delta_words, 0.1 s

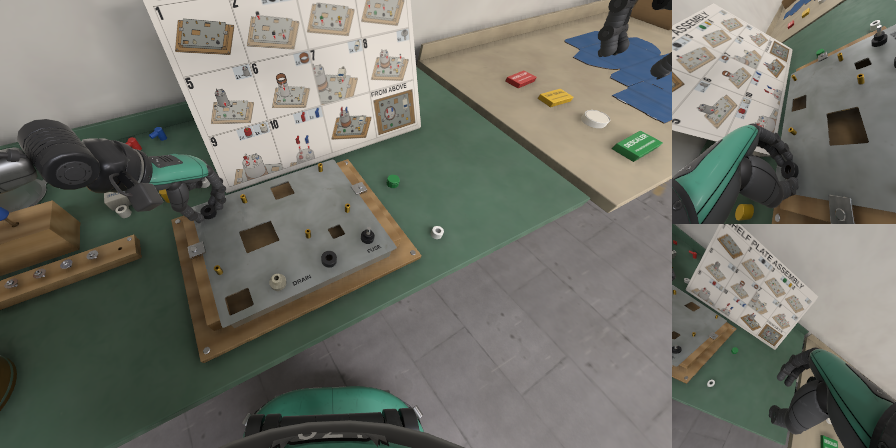R 311 133 309, 3 100 -1, -37 2 93, 36, tips 15 21 125, 24 72 125, 7 72 125, -10 40 66, -21 39 59. L -234 409 322, 0 100 0, -55 0 -84, 23, tips 16 -26 124, 24 -65 125, 7 -64 125, -10 -43 56, -22 -42 51. Base. Head -2 47. Camera 471, 0 82 58, 100 -1 0

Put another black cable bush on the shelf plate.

R open 1t500500500i500500500m500500500r500500500l501500500 L open 12t499505500i499493500m500492500r500500503l500500503 B500500500
